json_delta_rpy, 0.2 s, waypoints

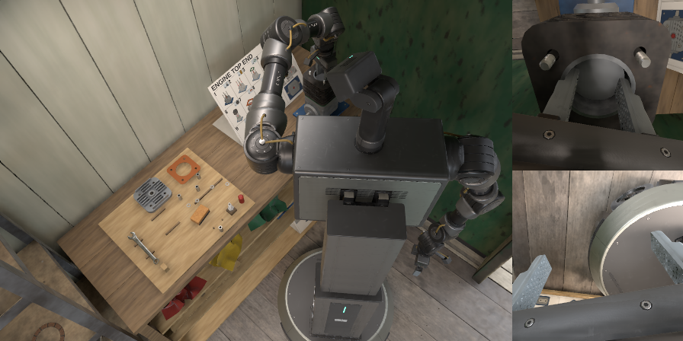R 107 -322 537, 0 0 -100, -97 26 0, 110. L 640 110 1066, 0 0 -100, 82 58 0, 41. Base. Camera -556 127 2332, 51 13 -85, 11 -99 -9

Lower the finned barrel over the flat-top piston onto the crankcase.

{"right": {"position": {"x": -0.9, "y": 0.0, "z": 0.3}, "rotation": {"roll": 0.0, "pitch": -0.1, "yaw": 0.0}}, "left": {"position": {"x": -1.9, "y": 0.6, "z": 5.8}, "rotation": {"roll": 0.1, "pitch": -0.1, "yaw": 0.0}, "grip": 0.64}}
